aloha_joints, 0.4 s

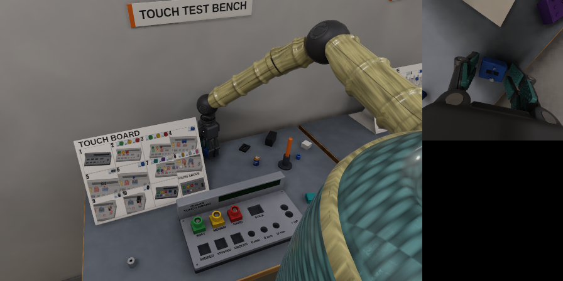R joints 103 19 39 76 -60 -51 125, 874 -156 34, -1 0 -100, 100 9 -1, 63. Torso joints 742. Base. Camera 48 269 799, 70 -37 -61, -48 -88 -1
[1.806, 0.339, 0.672, 1.327, -1.045, -0.885, 2.174, 0.57, 0.742, 0.000, 0.000, 0.000]

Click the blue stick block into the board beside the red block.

[1.806, 0.339, 0.673, 1.327, -1.045, -0.884, 2.165, 0.21, 0.742, 0.000, 0.000, 0.000]
